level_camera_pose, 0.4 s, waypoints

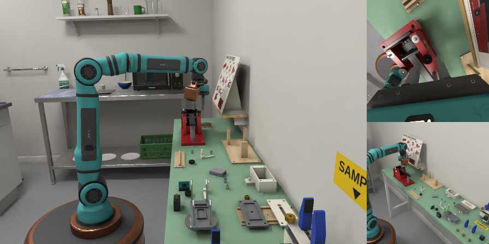R 73 336 1516, 0 100 0, 96 0 -28, 38. Camera 490, -1 26 96, 100 3 0
R518584629500600500596500472038

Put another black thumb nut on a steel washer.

R515581602500600500598500522038
